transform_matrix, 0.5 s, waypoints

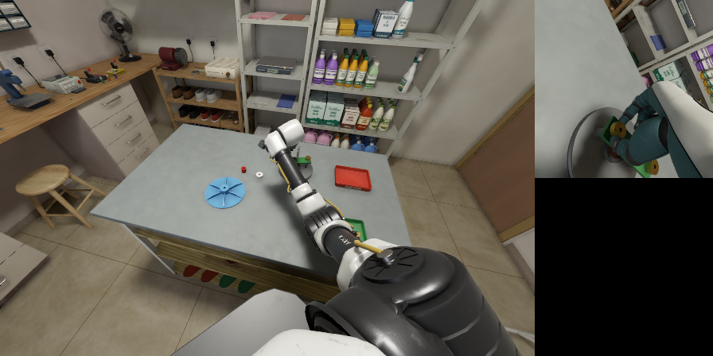R 560 -472 919, -8 -20 -98, 93 -38 0, 7, tips 16 30 123, 15 62 124, 6 43 70, -10 40 61, -21 40 55. Base. Head -33 45. Camera 75 -49 1460, 57 -38 -73, -54 -84 1
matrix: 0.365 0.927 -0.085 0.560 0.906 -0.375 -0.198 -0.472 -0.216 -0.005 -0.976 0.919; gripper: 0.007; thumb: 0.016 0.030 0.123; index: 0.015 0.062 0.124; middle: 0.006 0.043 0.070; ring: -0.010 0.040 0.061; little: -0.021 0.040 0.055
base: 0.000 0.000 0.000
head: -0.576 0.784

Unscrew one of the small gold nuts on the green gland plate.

matrix: -0.395 0.918 -0.005 0.561 0.918 0.395 -0.003 -0.474 0.000 -0.005 -1.000 0.920; gripper: 0.000; thumb: 0.017 0.054 0.115; index: 0.019 0.039 0.115; middle: 0.006 0.043 0.065; ring: -0.010 0.041 0.058; little: -0.021 0.041 0.052
